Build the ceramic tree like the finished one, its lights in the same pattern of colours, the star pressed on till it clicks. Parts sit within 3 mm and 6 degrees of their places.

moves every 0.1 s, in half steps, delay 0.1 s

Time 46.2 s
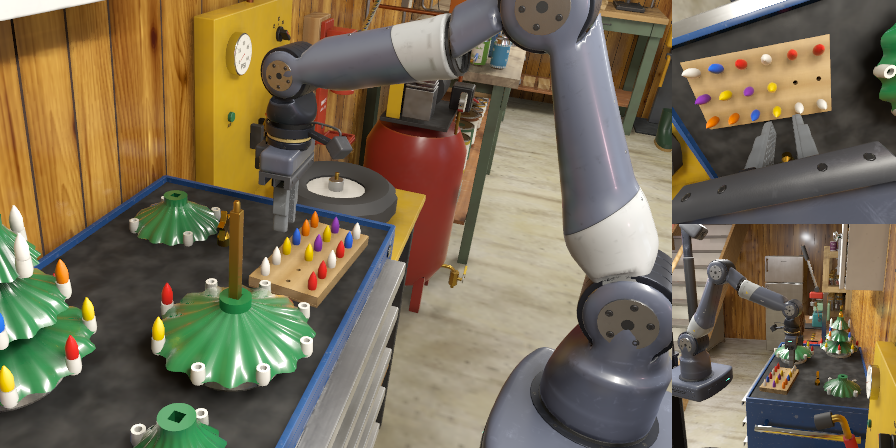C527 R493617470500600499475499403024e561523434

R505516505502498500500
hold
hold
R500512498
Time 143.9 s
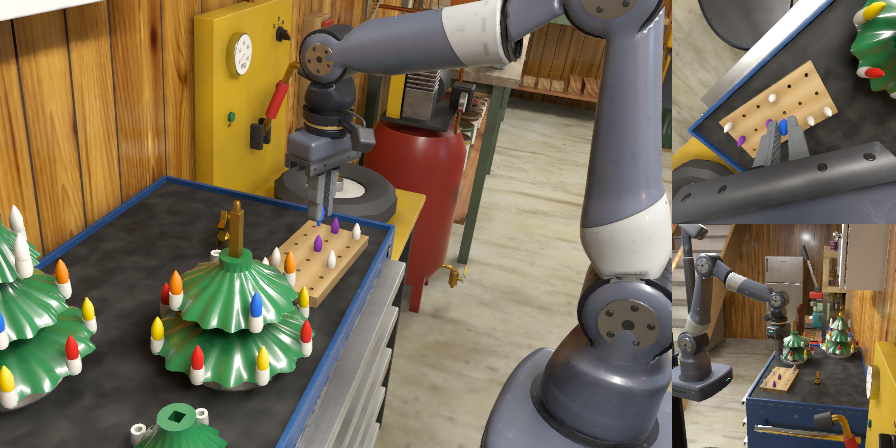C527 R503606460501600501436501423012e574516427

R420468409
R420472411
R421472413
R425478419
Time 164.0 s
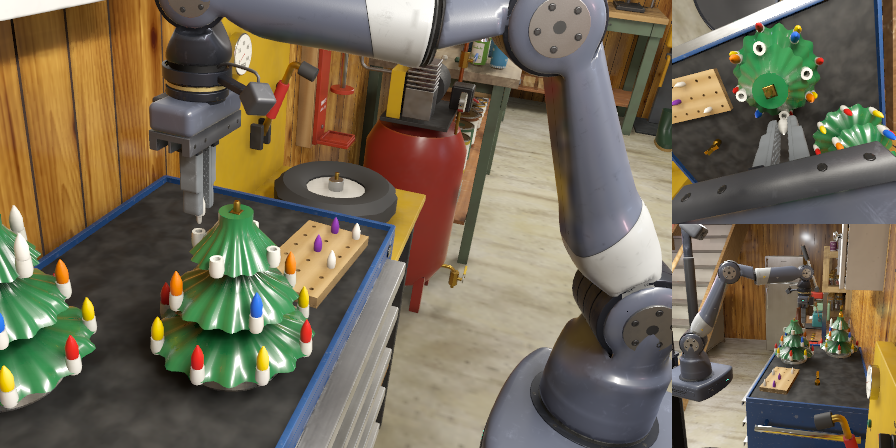C527 R469584415500600500467500406012e554524414

R502510502
R502510502
R502510502
R502510502
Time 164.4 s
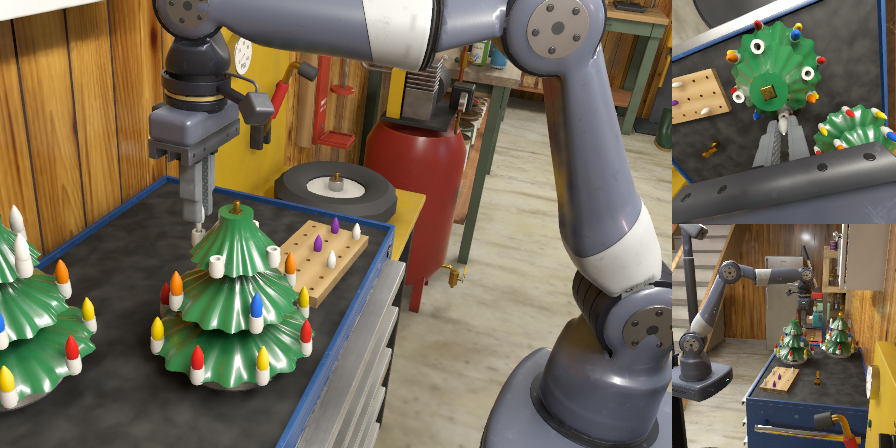C527 R469587415500600500467500406012e553524414

R502510502
R502512502
R502514502
R502514502
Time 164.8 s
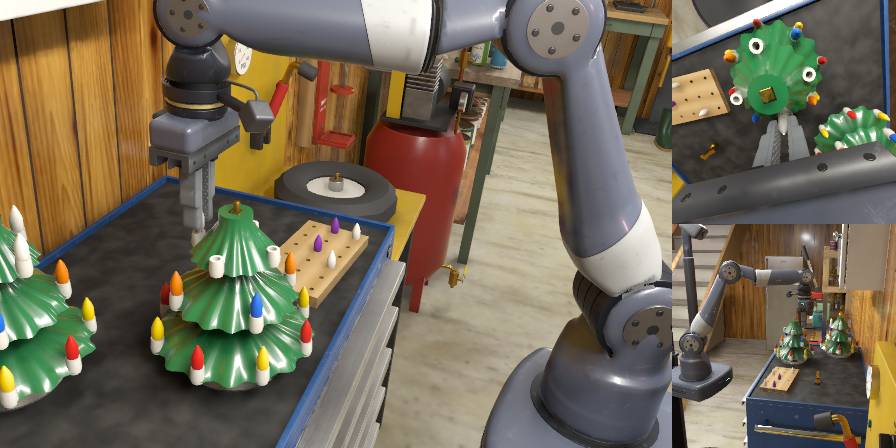C527 R469589415500600500467500406012e553524414

R502514502
R502516502
hold
R500516502
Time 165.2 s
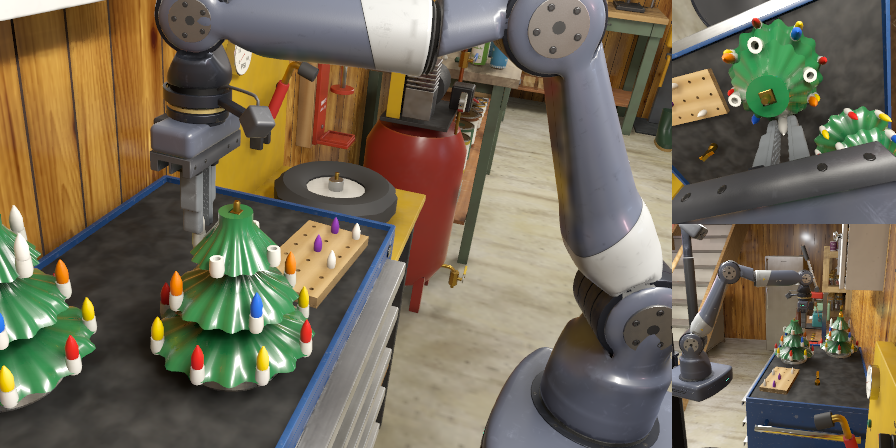C527 R469590415499600500467499406012e553524414

hold
hold
R500506502
R500500502502500500510
R500498502502500500509
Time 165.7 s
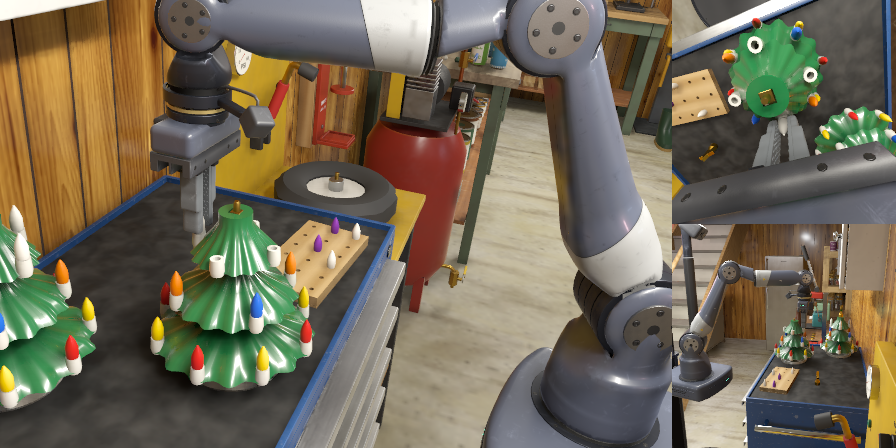C527 R469590415500600500467500406012e553524414

R502498502500500500500
hold
hold
R502498500
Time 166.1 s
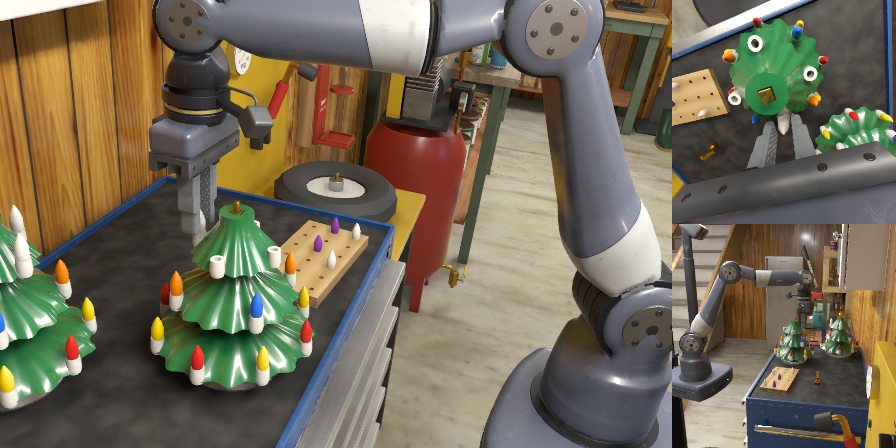C527 R469590415500600500467500406021e553524414

hold
hold
hold
R502484502
R502468504
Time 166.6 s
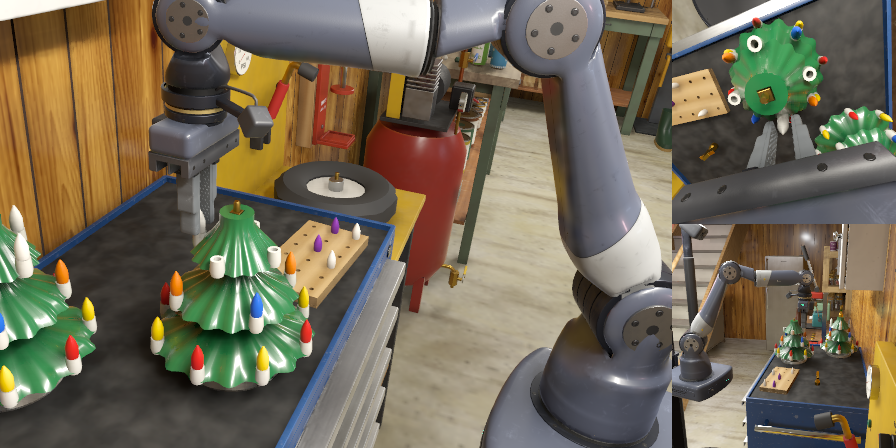C527 R469589415500600500467500406021e553524414

R508448513
R515442526
R527466553
R538506578
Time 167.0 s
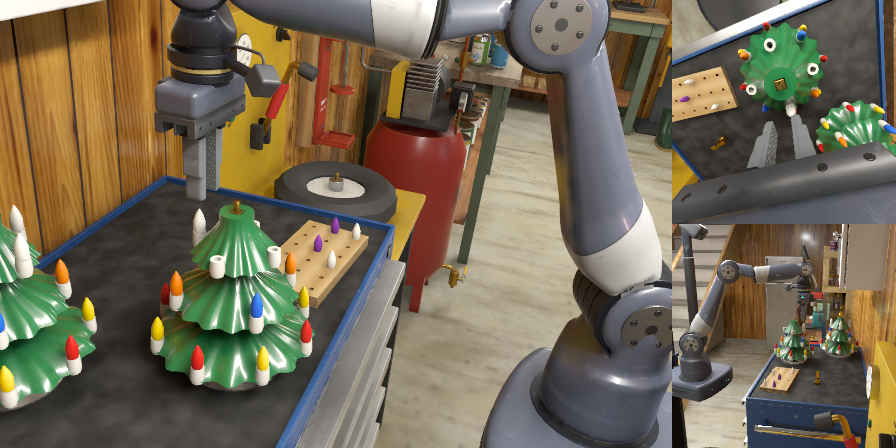C527 R471579421500600500467500406021e556523416

R544540595
R544560597500500500503
R544570595
R544576593
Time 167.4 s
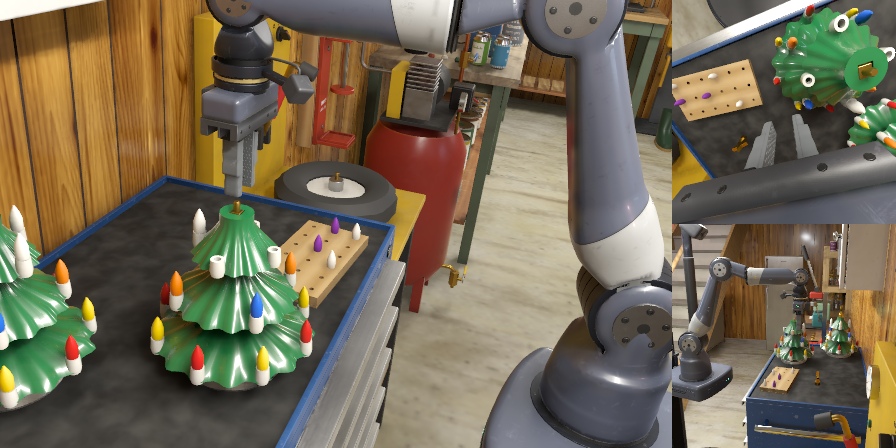C527 R480591441500600500467500406024e562520422

R541582590
R536586582
R528586567
R522582550
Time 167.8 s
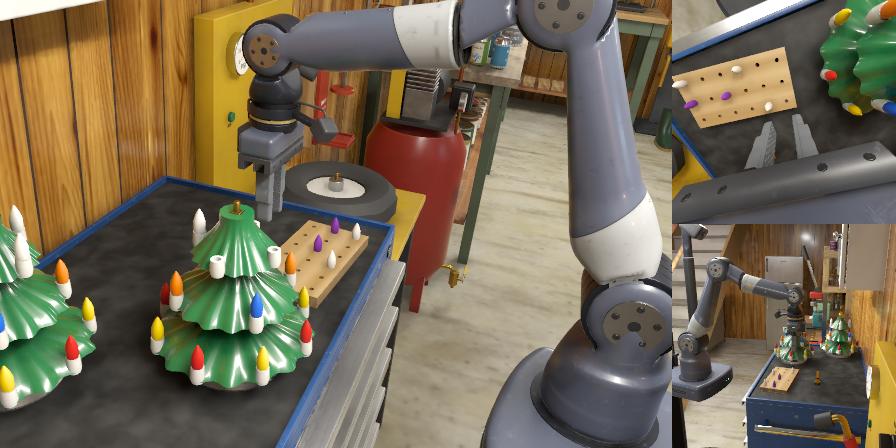C527 R488609458500600500467500406024e561521429

R514564529
R505538511
R502518502
R502504500
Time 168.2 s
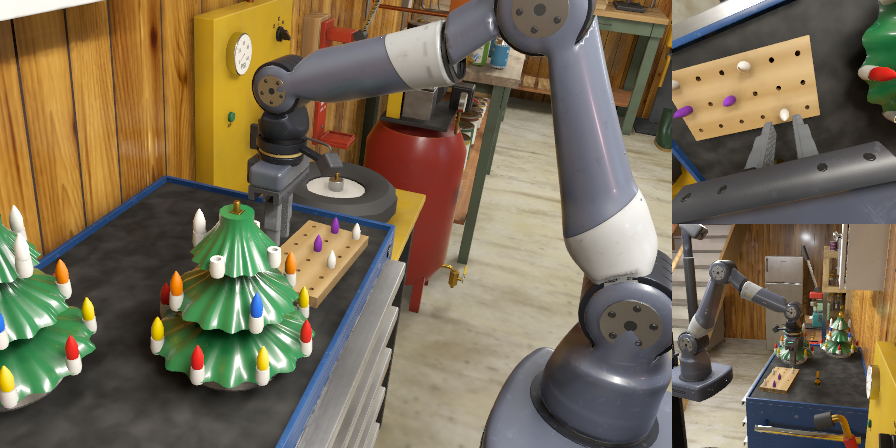C527 R490619462500600500467500406024e559523431

hold
hold
R502514500
R502530500
R502536500
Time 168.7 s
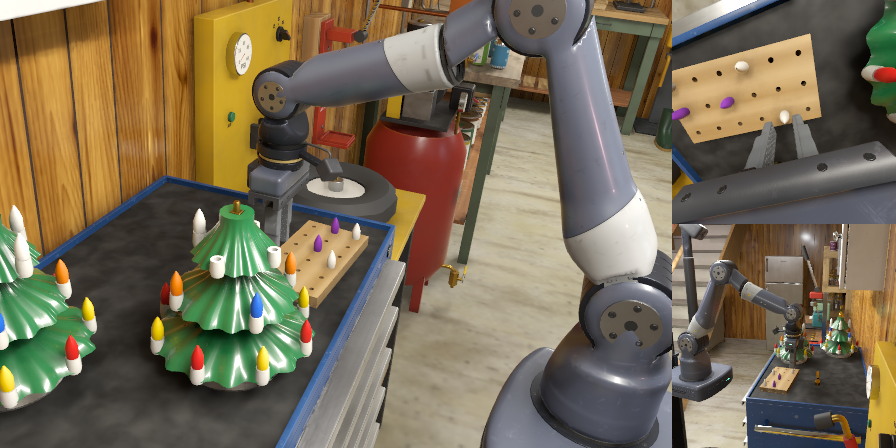C527 R490622462500600500467500406024e558523432

R502532500
R502520498
hold
hold
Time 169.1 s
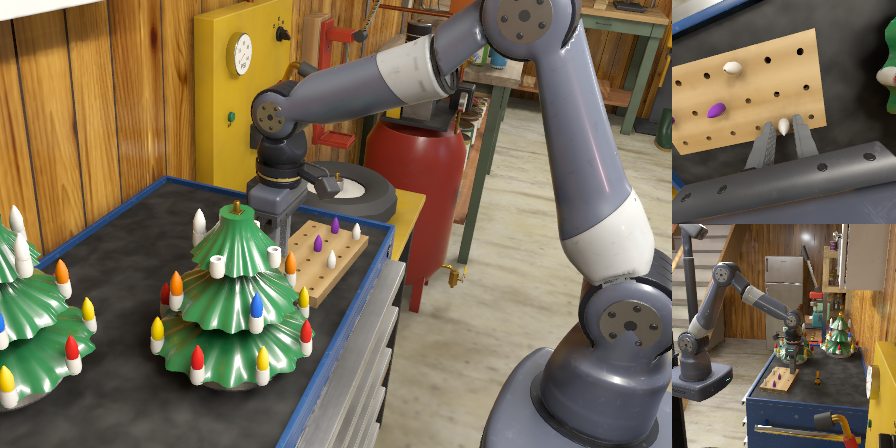C527 R490627462500600500467500406024e556525433

R502498502500500500484
hold
hold
hold
hold
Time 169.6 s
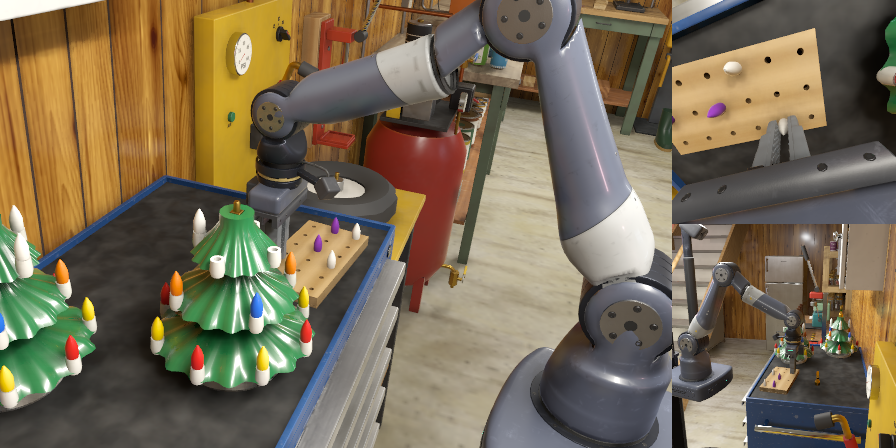C527 R490627462500600500467500406012e556525433

hold
R502498500500500500495
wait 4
R502486500
R504470498
R510446483
R516428466
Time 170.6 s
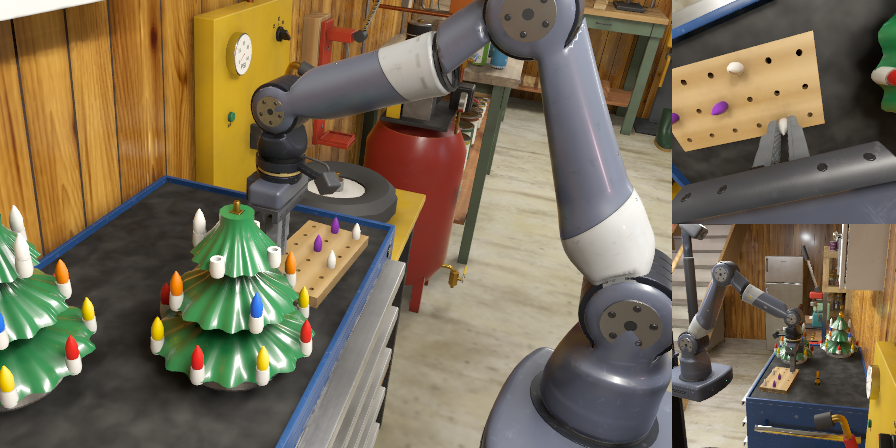C527 R490624462500600500467500406012e557524432

R523416445
R527414428
R528412418
R524416414
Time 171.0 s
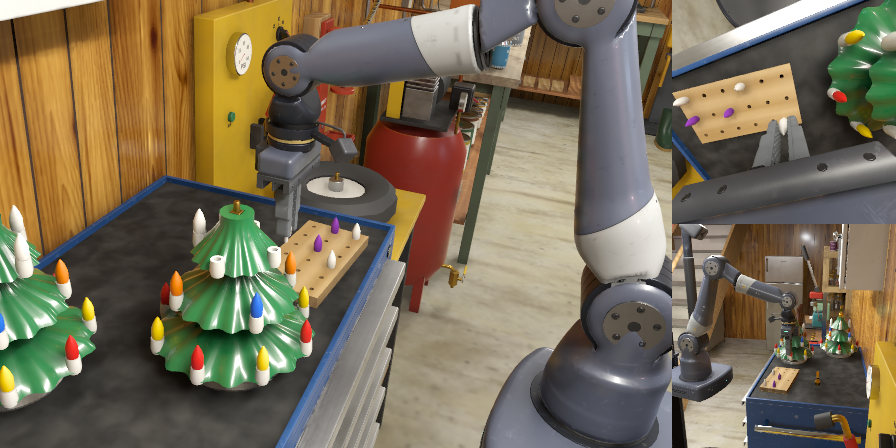C527 R494605448500600501467501406012e571517422

R515418407498500500500
R504424405
R494432402
R484440399
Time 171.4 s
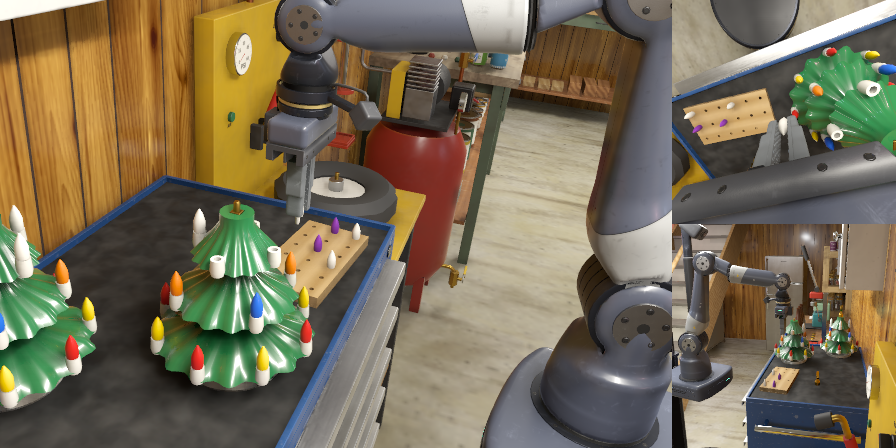C527 R496588428500600500467500406012e579514416

R479460408
R480482420
R488504449
R495516476
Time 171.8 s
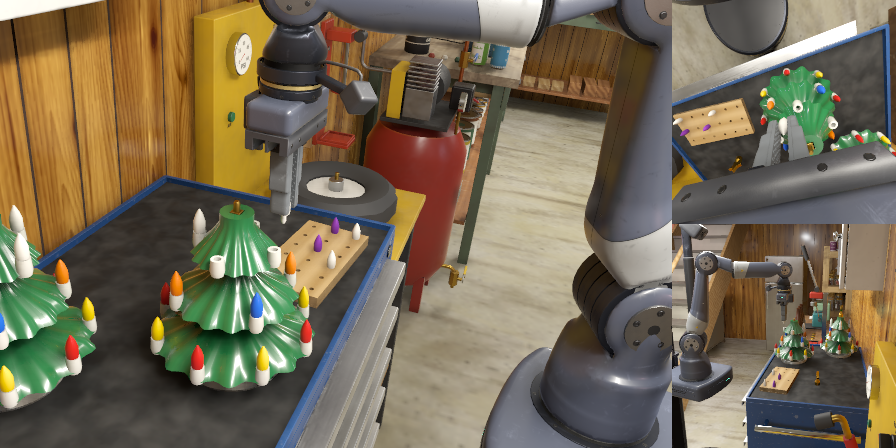C527 R492581411500600500467500406012e577515413

R499514494
hold
hold
hold
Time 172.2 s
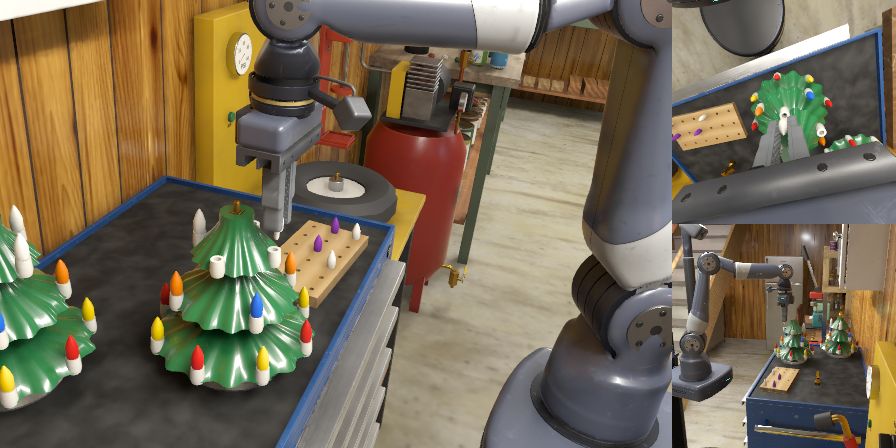C527 R492583408500600500467500406012e575515412

hold
R500500502
R500504502
R500508502
R500510502
R500510500
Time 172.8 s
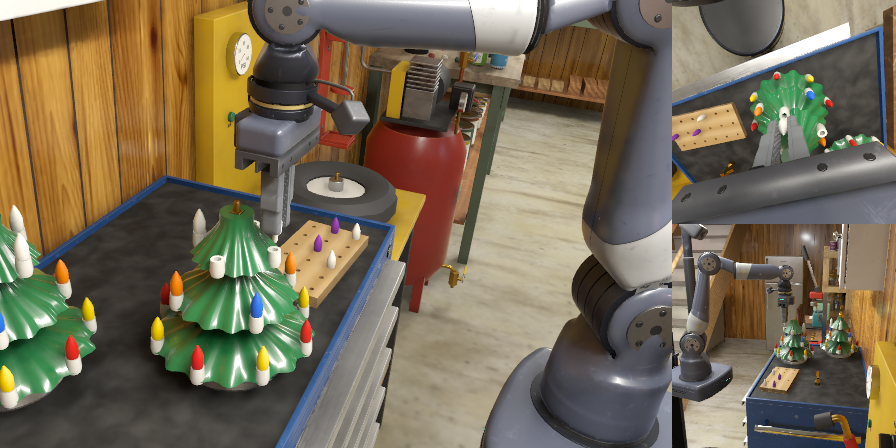C527 R491585408500600500467500406012e575515412

R502510500
R502512502
R502512502
R502510502
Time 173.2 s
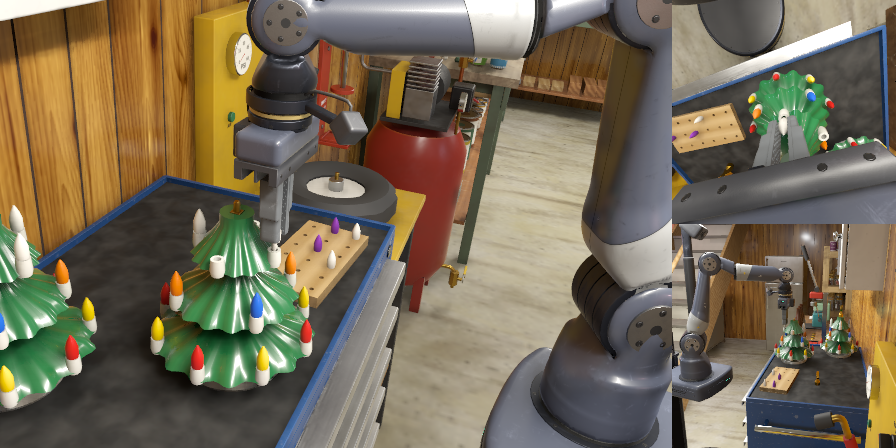C527 R491587408500600500467500406012e574515412

R502512502
R500514502
R500516502
R502518502
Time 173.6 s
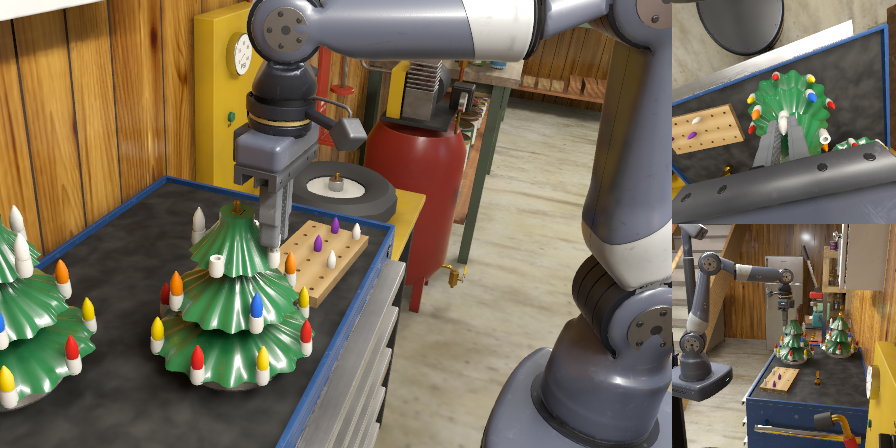C527 R491589408499600500467500406012e574515412

R502520502
R502518502
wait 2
R502506502
R502498502500500498510
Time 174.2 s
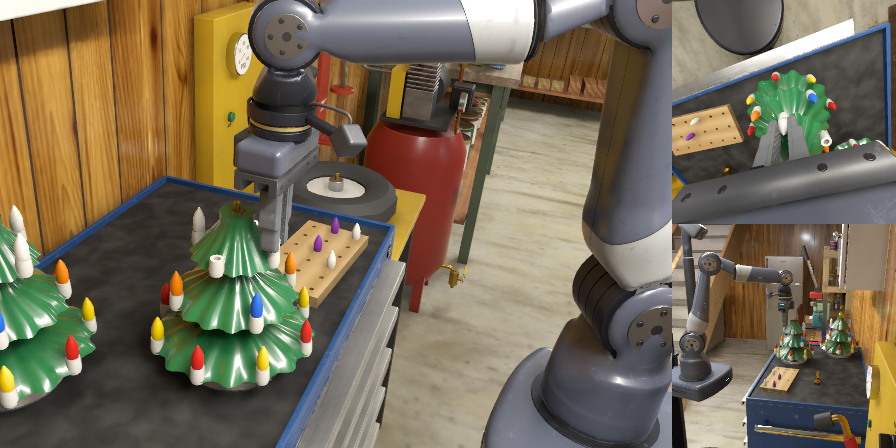C527 R491590408499600500467499406012e574515412

R502496502500500500509
R502496502500500500500
hold
hold
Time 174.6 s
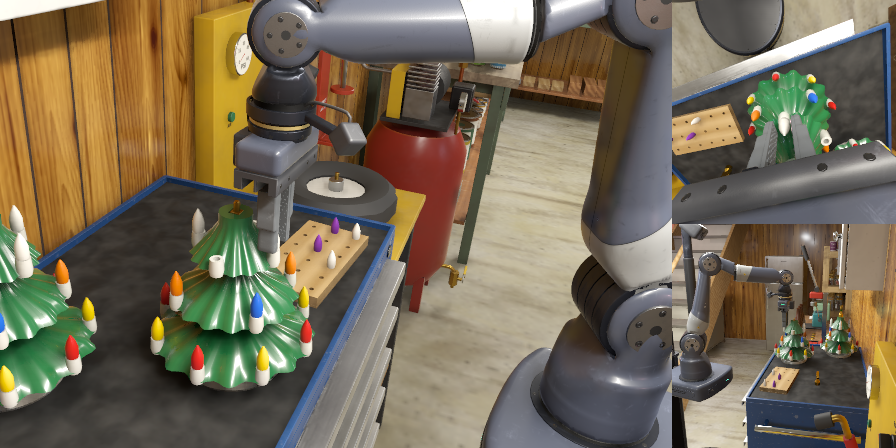C527 R491590408499600500467500406021e574515412

hold
R502486500
R502472502500498500500
R503460506500486500500
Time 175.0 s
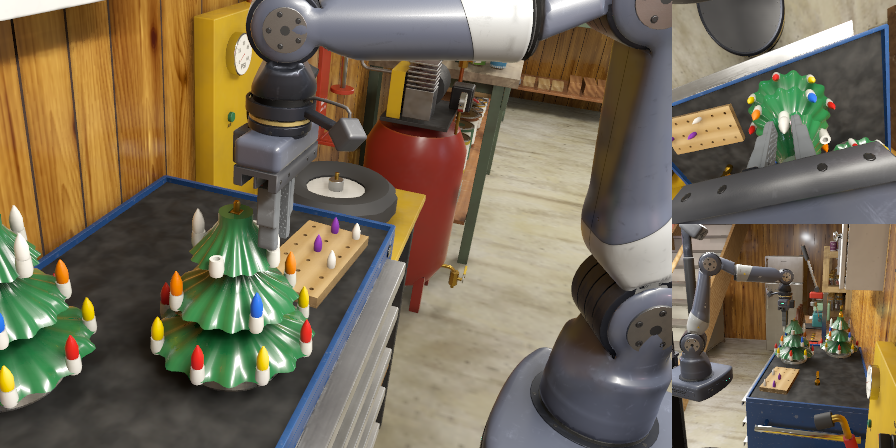C527 R491587408500600500467500406021e574515412

R506454513500472500500
R513464527500462500500
R519482542500456500500
R523502554500454500500
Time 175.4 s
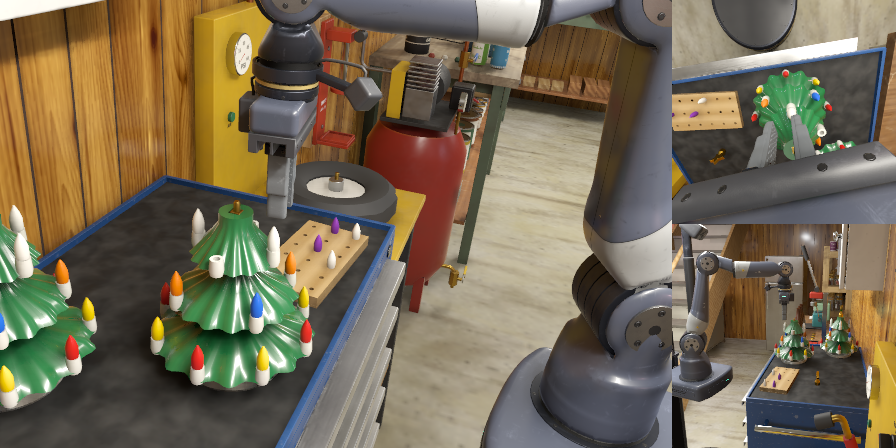C527 R493580413500600500493500400021e577514414

R523518560500454500500
R526528563500456500500
R528536565500458500503
R526542565500458500500
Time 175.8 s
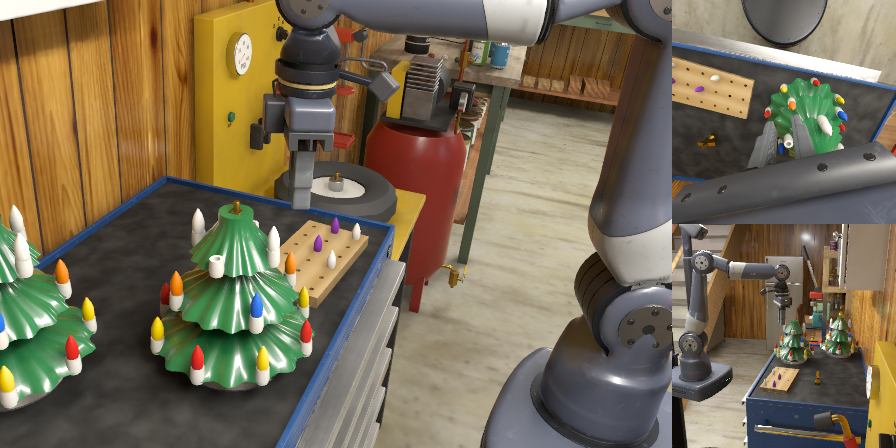C527 R498585426500600499525499403023e581514416

R526544565502458500500
R524544564502460500500
R524546564500460500500
R524546562500460502500
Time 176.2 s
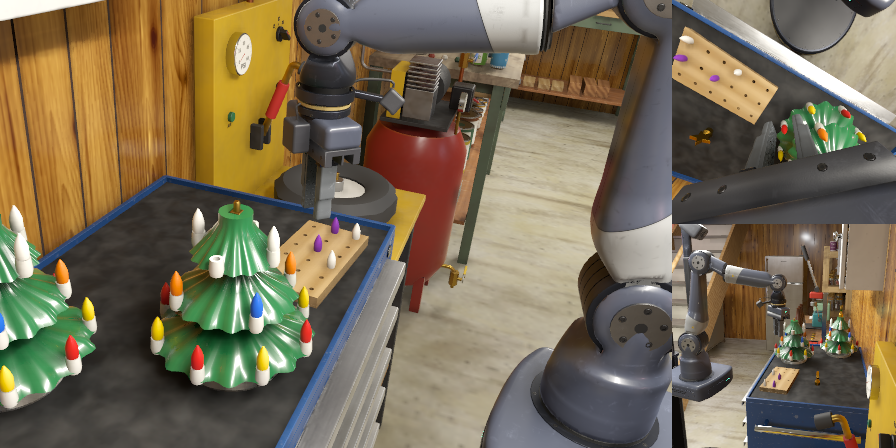C527 R503594438500600500550500413024e582513418

R524550562502458502500
R521550560502460500500
R517552558500460500500
R515554555500458500500
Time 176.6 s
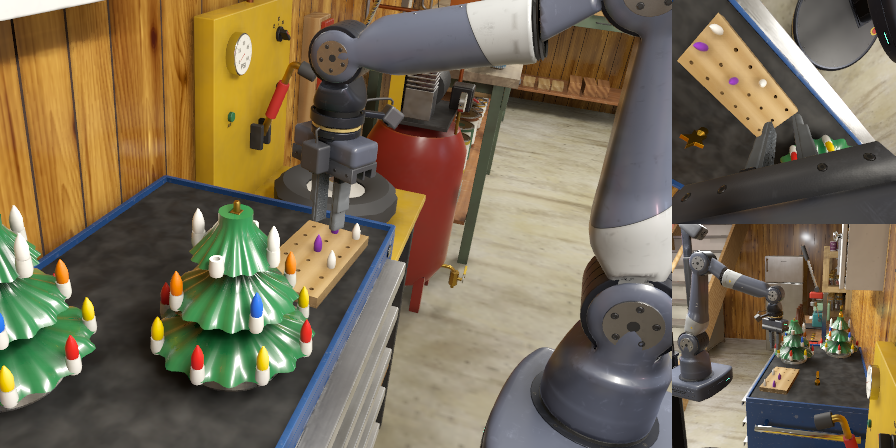C527 R507605451500600500574500432024e580514421

R514556551502458500500
R511548541502462500500
R510540531500466500500
R506528517500474500500
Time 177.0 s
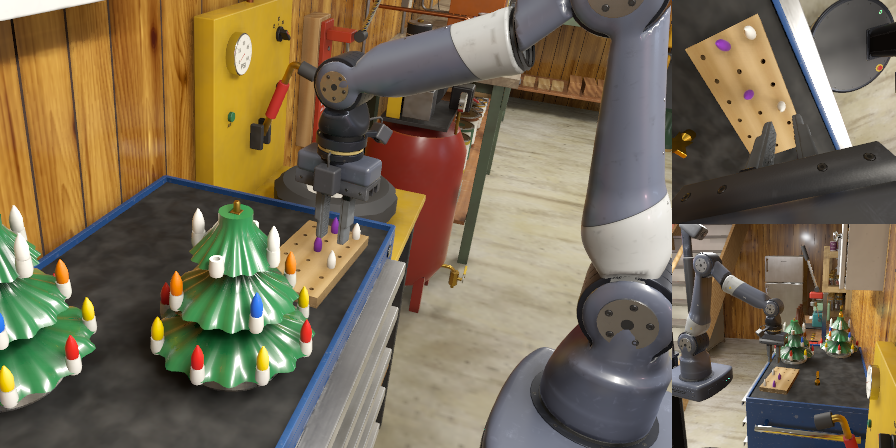C527 R510617462500600500591500460024e574516427

R503516506502482500500
R502506502
hold
hold
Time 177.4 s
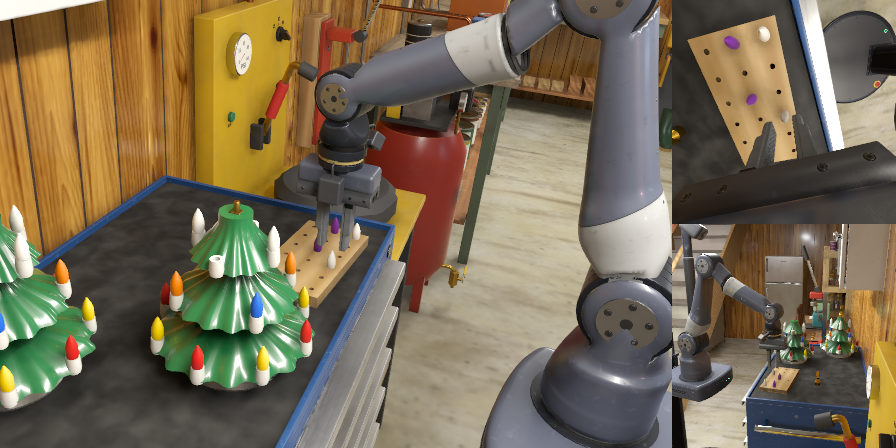C527 R511620463500600500594500467024e573517428

hold
R500512500
R502528500
R502536500
R502532500
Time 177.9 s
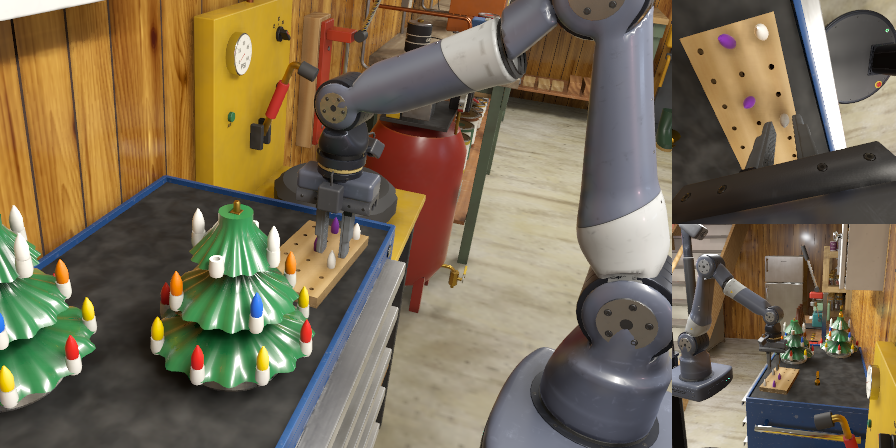C527 R511624463501600500594500467024e572517429

R502520500
hold
hold
R502498500500500502484
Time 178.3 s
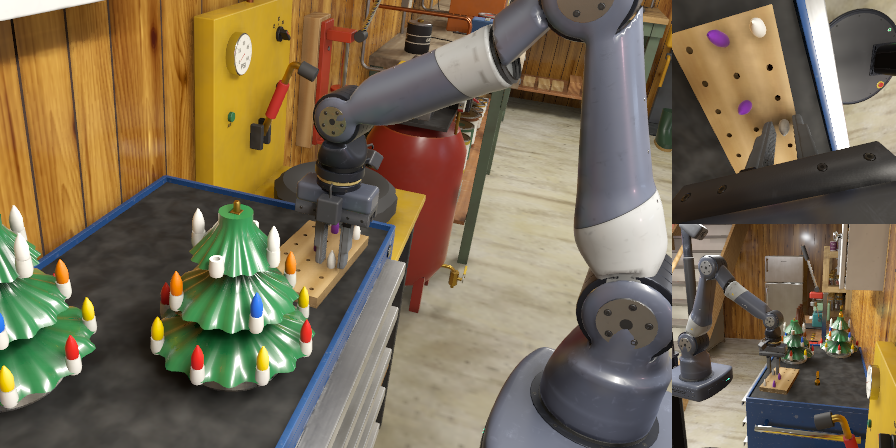C527 R511627463500600500594500467024e570518430

hold
hold
hold
hold
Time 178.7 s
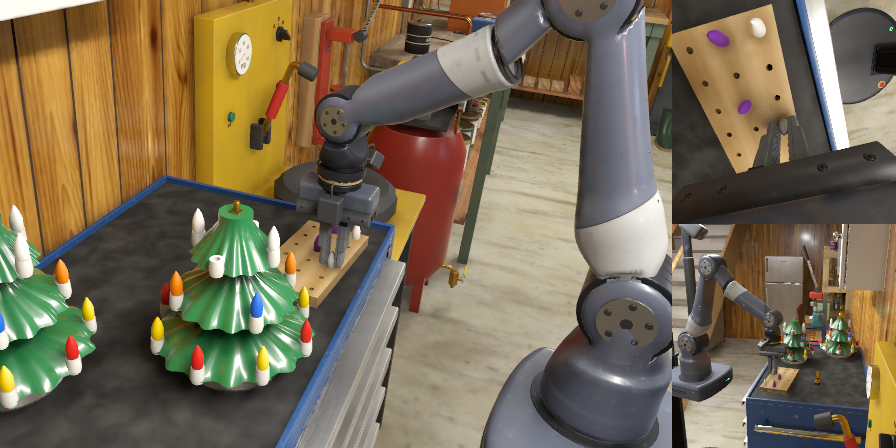C527 R511627462500600501594500467012e570518430

hold
R500486500498500500495
R500470498
R498446484
R494428467
R489412443
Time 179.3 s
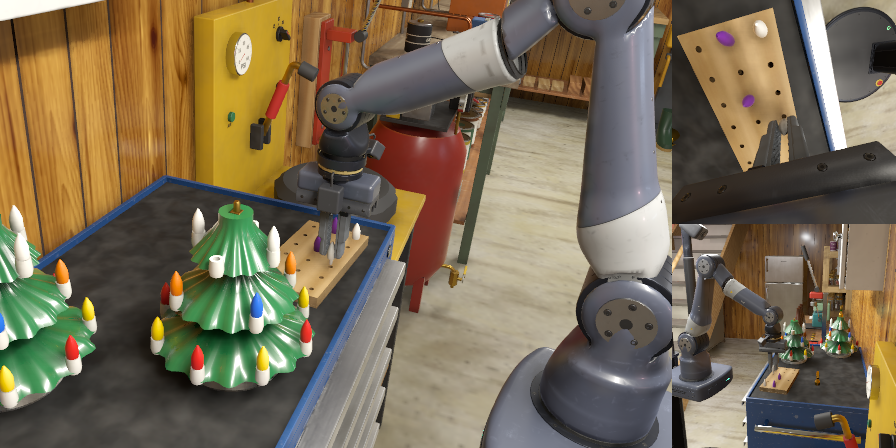C527 R510621461500600500594500467012e573517428

R485408427
R482410420
R482414418
R479414414
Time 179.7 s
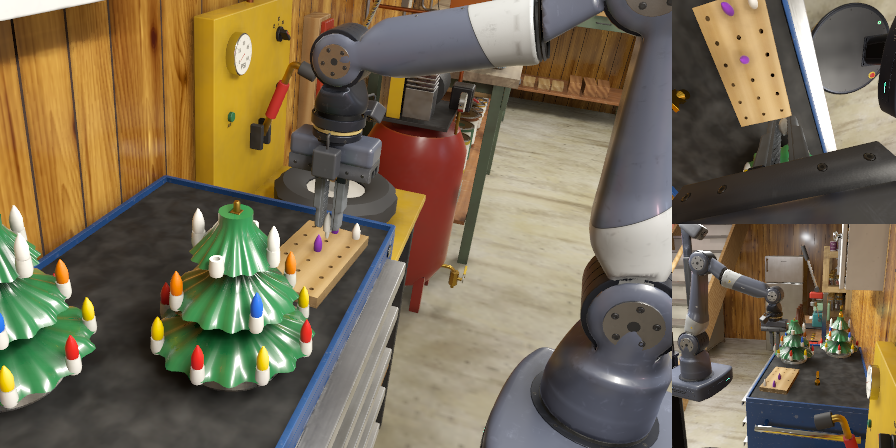C527 R507602447499600500594501467012e581514420

R475418412
R467424415498500498500
R459426412
R447436414
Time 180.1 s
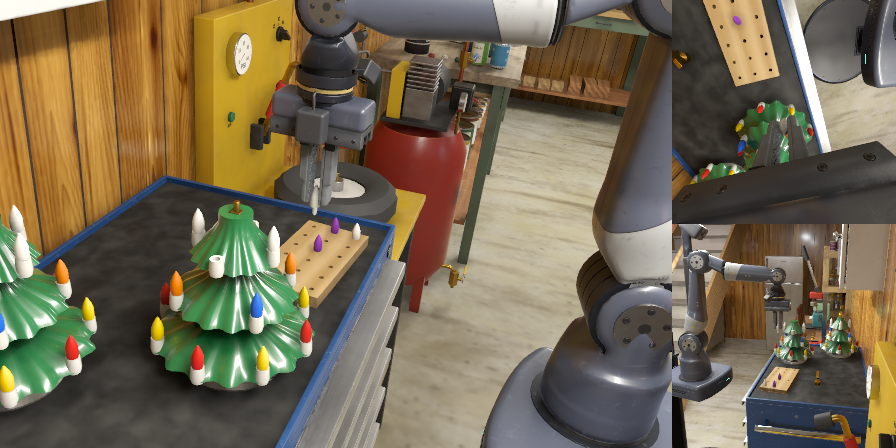C527 R501584429500600500594500467012e583513416

R437448415
R426470421
R420492425
R435526444
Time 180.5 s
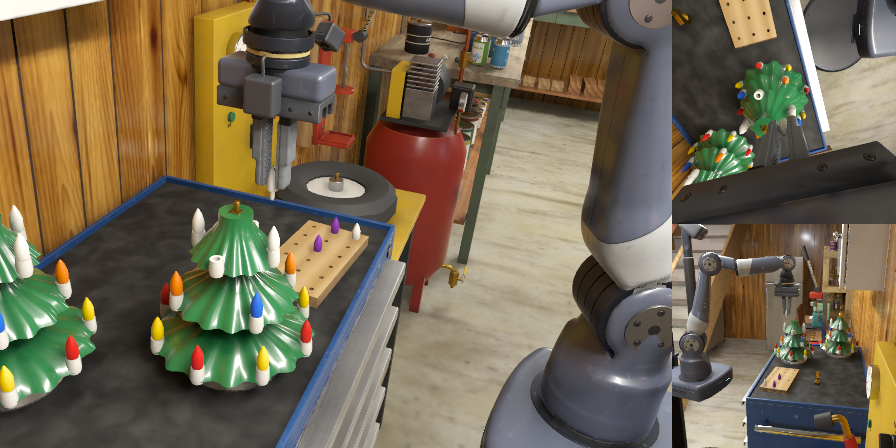C527 R487573410500600500594500467012e571516413

R457550465
R480550484
R495536495
R502516500
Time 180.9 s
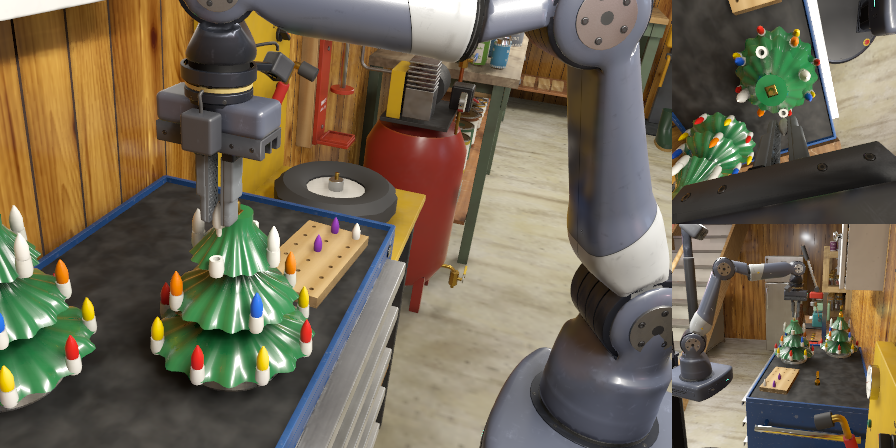C527 R477582401501600500594499467012e560521410

hold
R502500502
hold
hold
hold
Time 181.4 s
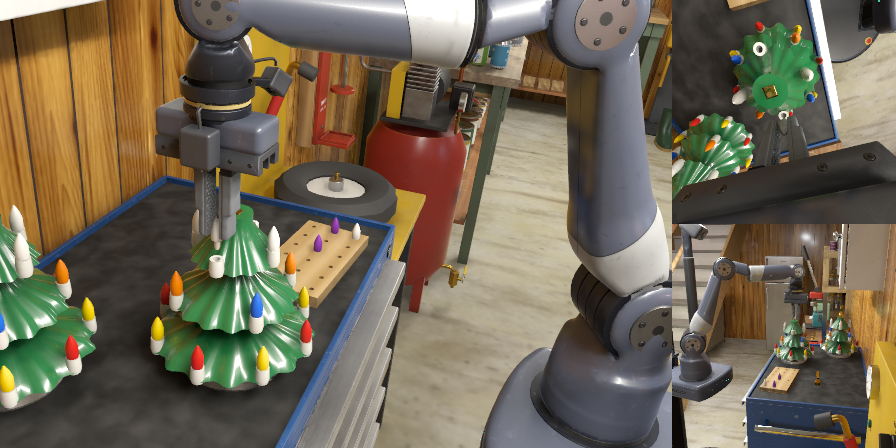C527 R477584401500600499594500467012e560521410

R502500502
R502504502
R502510502
R502510502
R502510502
R502510502
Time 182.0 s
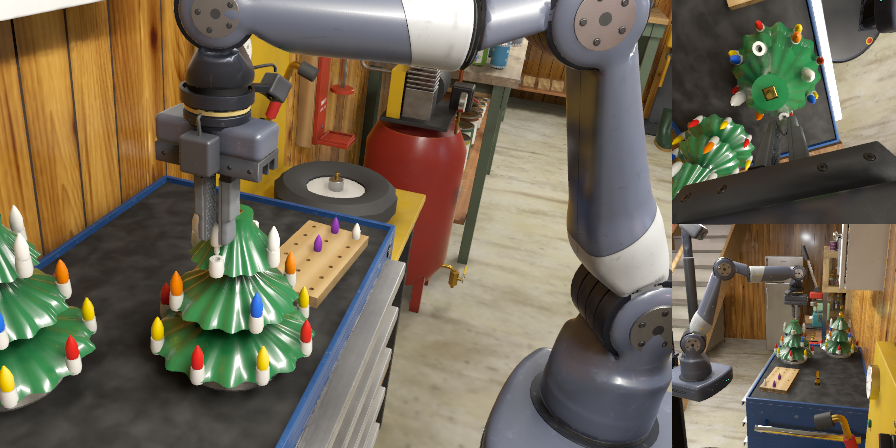C527 R476586401500600499594500467012e560521410

R502510502
R502510502
R502512502
R502514502
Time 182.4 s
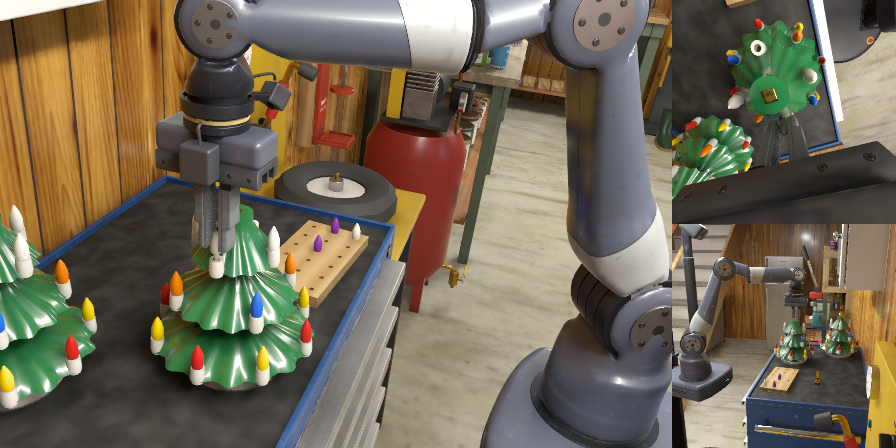C527 R476588401500600499594500467012e560521410

R502514502
R502516500
R502518500
R502518500
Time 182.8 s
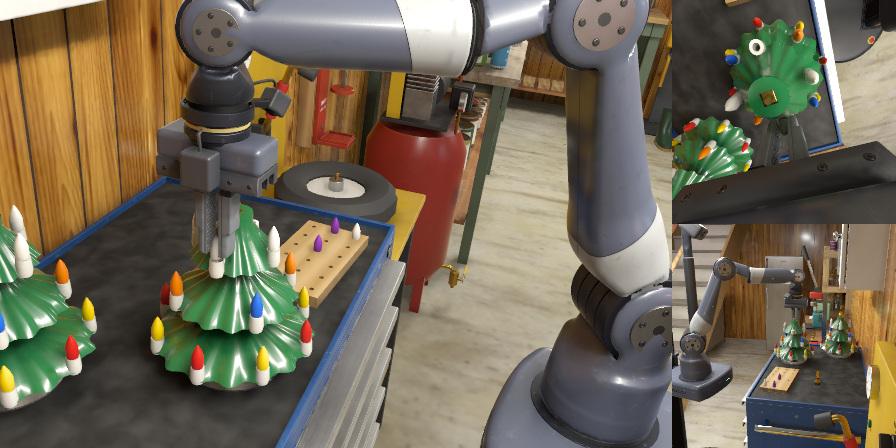C527 R476590401500600500594500467012e560521410

hold
hold
R502506502
R502500502500500498510
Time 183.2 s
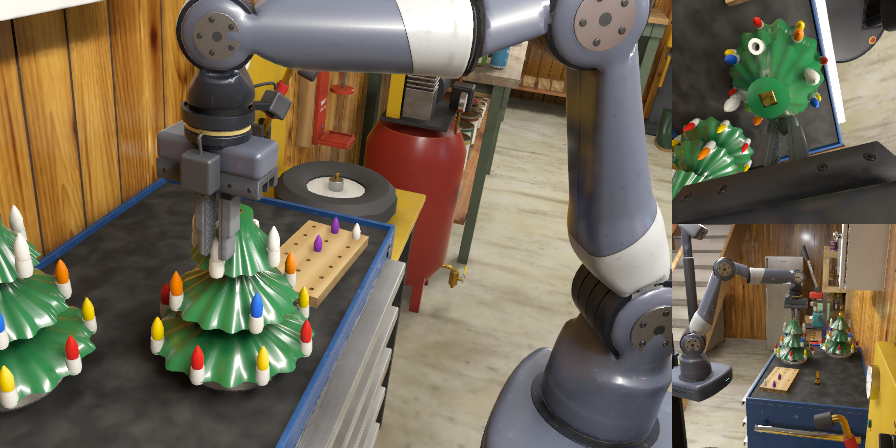C527 R476590401500600500594500467012e560521410

R502498502500500498509
hold
hold
hold
hold
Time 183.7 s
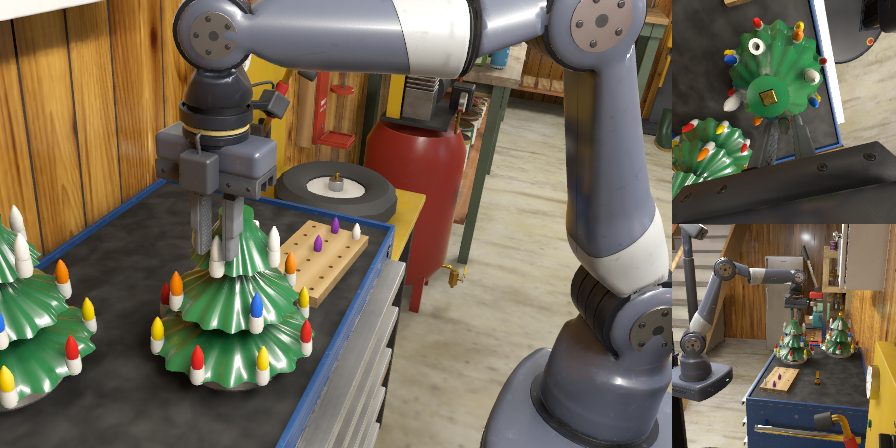C527 R476590401501600500594499467021e559521410

R502484500
R504466501
R507440511
R513424525
R529434555
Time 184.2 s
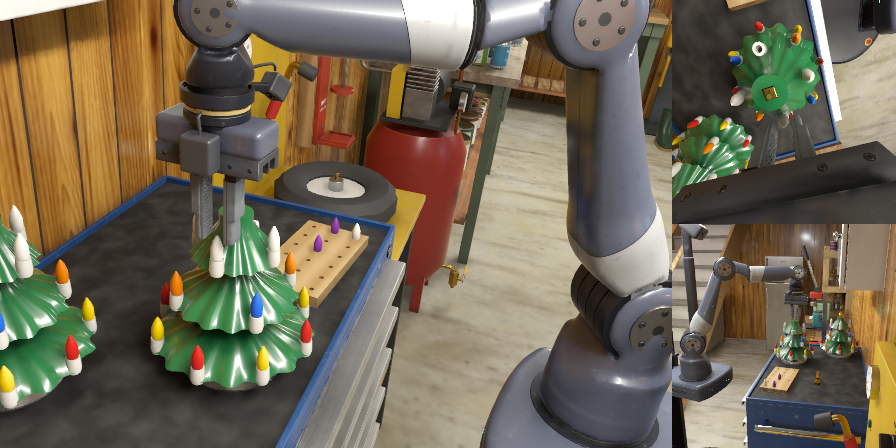C527 R477583401501600500594499467021e560521410

R545462583
R553494604500500502500
R553522606
R556540608
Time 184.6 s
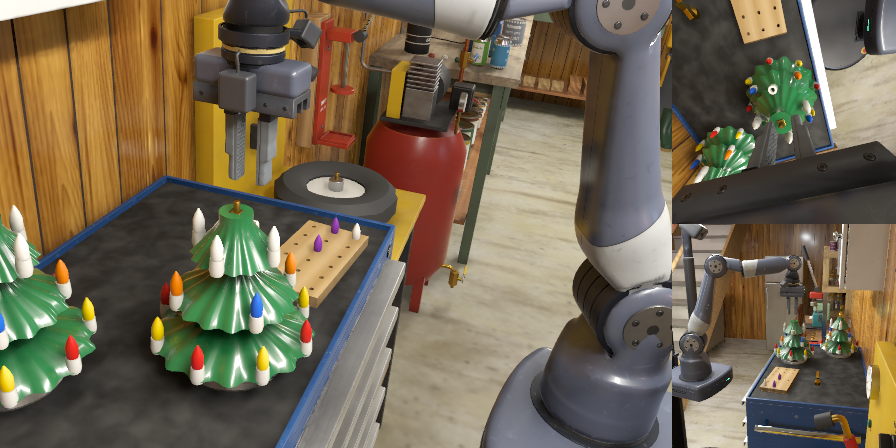C527 R486575420500600499594500467021e572516416

R553546604500500500503
R551550605
R551554603
R553556600
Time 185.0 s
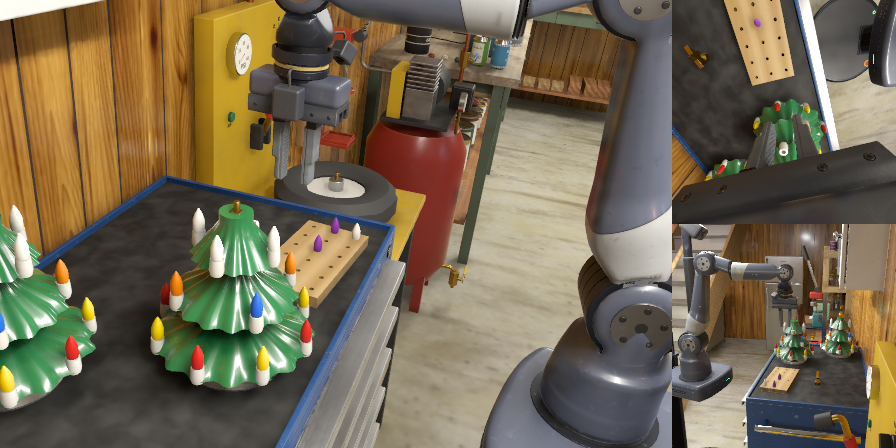C527 R496584440500600499594500467024e577515420

R553560602
R552562598
R552566596
R550566593
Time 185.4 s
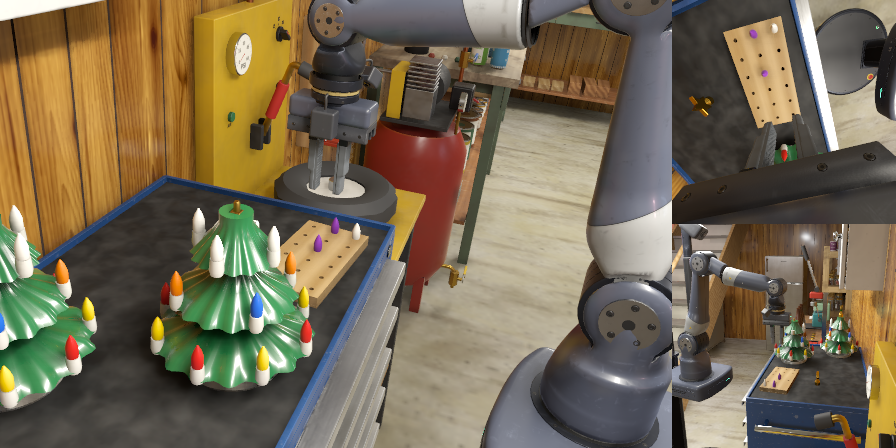C527 R509599464500600499594500467024e579515426

R547570591
R544570581
R537564568
R524548543
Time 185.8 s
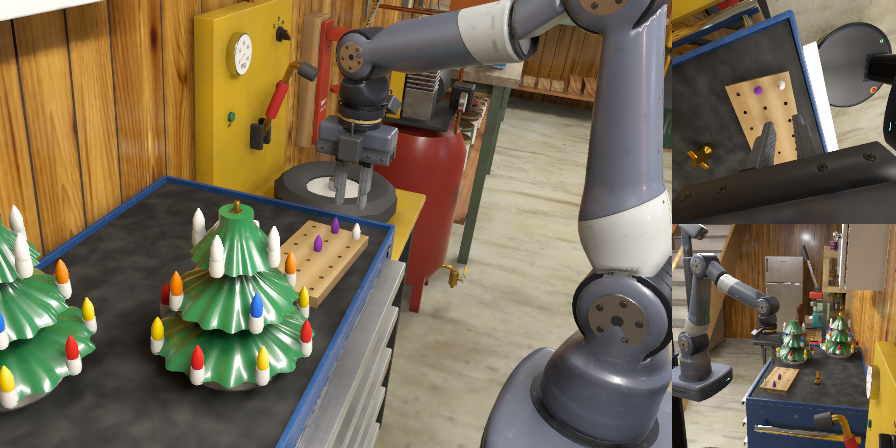C527 R518612480500600499594500467024e576517433

R513532521
R507516507
R502504502
hold
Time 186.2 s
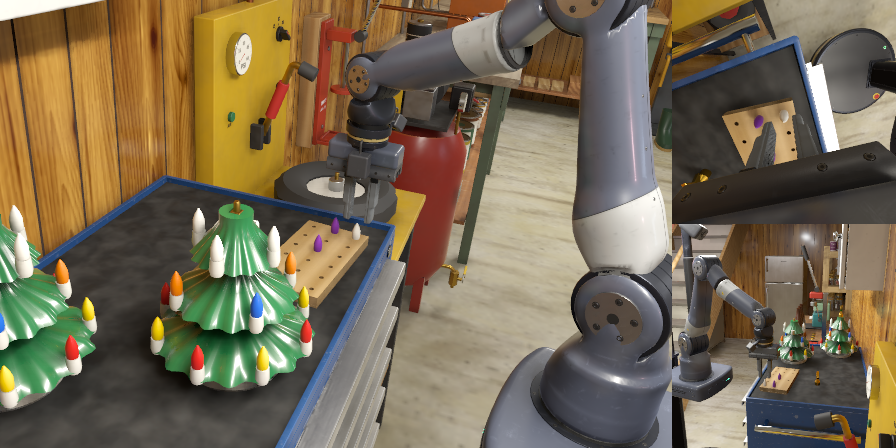C527 R521620486500600499594500467024e574518437

hold
hold
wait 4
R500514498
R500530498
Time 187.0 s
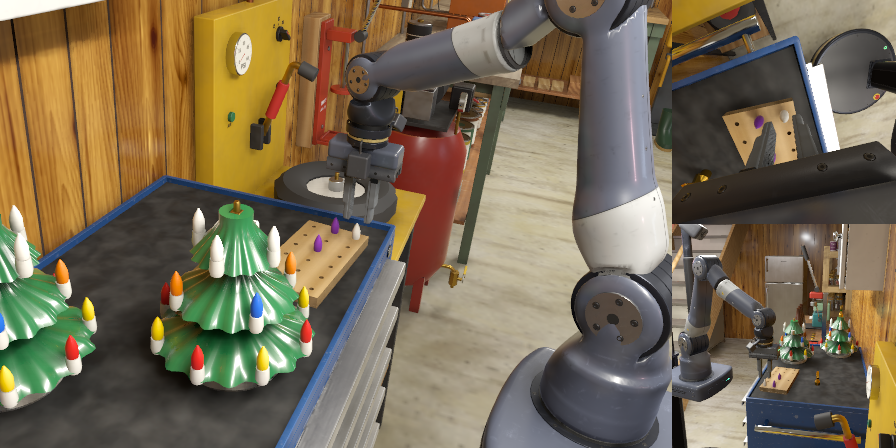C527 R521620487500600499594500467024e574518437

R502538500
R502534500
R502520500
hold
